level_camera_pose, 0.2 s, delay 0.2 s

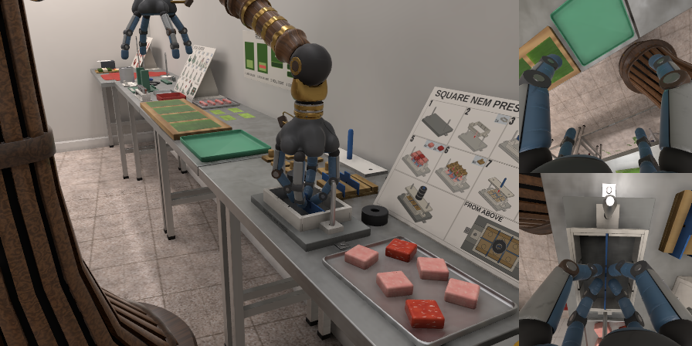R 91 375 890, -3 100 2, 94 3 -34, 23, tips 0 -21 178, 20 0 178, 0 21 177, -20 0 178. L -319 99 1430, 0 100 0, 63 0 -77, 195, tips 0 110 179, 110 0 179, 0 -110 179, -110 0 179. Base. Camera 424, -1 34 94, 100 2 0
R523594473497600502594503466023t500500500i500500500m500500500r500500500 L420525608500600500563500423195t500500500i500500500m500500500r500500500 B500500500

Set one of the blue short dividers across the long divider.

R523589473497600502594503466024t500499501i501500501m500500502r498500500
